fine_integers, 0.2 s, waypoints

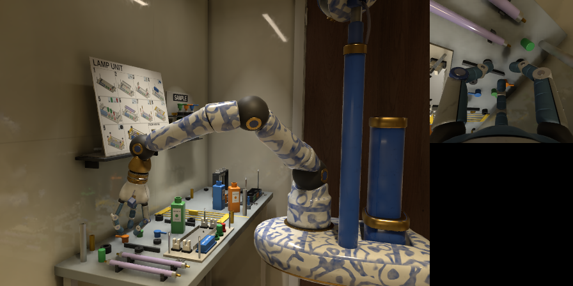R 554 302 89, 21 -1 -98, 98 -3 21, 33, tips 0 -25 147, 21 12 146, -21 12 146. Base. Camera -36 1140 430, 35 -93 -8, -94 -35 0
55390,30197,8887,21439,20738,2157,3327,0,-2484,14655,2135,1244,14610,-2098,1238,14621,0,0,0

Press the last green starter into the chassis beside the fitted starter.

58721,34025,8163,21493,20710,2814,3360,0,-2482,14660,2195,1244,14591,-2132,1196,14613,5,4,0
